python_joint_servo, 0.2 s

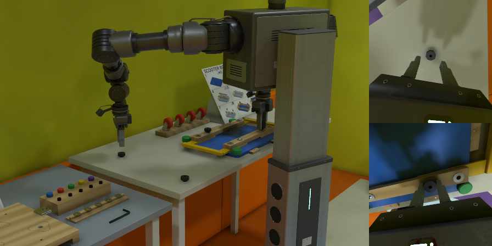R joints 75 28 -113 124 -72 -28 166, 342 -194 61, 0 0 -100, 33 -95 0, 30. L joints 85 57 -120 97 -57 -6 20, 451 453 66, 0 0 -100, 95 -30 0, 50. Torso joints 852. Base. Camera -1431 1272 727, 83 -49 -28, -51 -86 0
right.servo_j([1.312, 0.481, -1.974, 2.173, -1.257, -0.480, 2.901])
right.gripper.move(0.030)
left.servo_j([1.485, 1.003, -2.091, 1.687, -0.988, -0.113, 0.356])
left.gripper.move(0.050)
torso.move(0.852)
base.move(0.000, 0.000, 0.000)

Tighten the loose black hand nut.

right.servo_j([1.312, 0.479, -1.973, 2.170, -1.256, -0.480, 2.900])
right.gripper.move(0.022)
left.servo_j([1.485, 1.003, -2.091, 1.685, -0.988, -0.112, 0.355])
